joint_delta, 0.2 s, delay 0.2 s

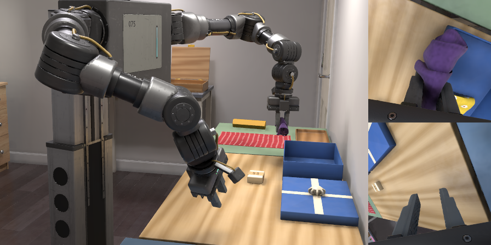R joints 80 55 -104 93 -43 24 -48, 513 -276 119, 0 64 -77, 0 -77 -64, 30. L joints 97 66 -117 106 -69 -2 63, 434 474 128, 0 -1 -100, 91 41 0, 17. Torso joints 781. Base. Camera 957 -1305 523, -45 87 -20, 89 47 1

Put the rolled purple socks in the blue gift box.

R498499500499501500499500 L463423543325490549910492 T502
